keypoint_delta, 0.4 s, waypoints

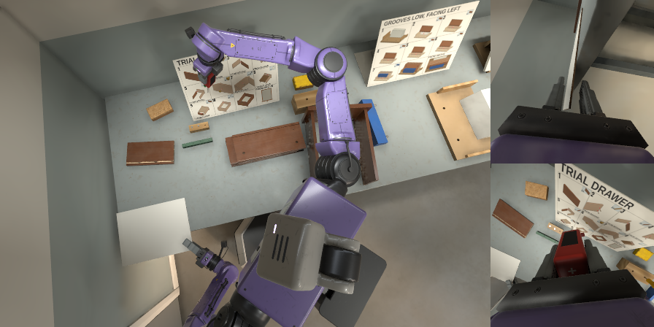R -138 829 525, -16 98 14, 63 -1 78, 46. L -259 1188 -48, -82 0 57, 0 100 0, 31. Base. Camera 2008, -1 97 24, 100 1 0

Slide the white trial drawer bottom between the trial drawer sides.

R500499500506500507494500492 L489499508500500499499500499 B500500500
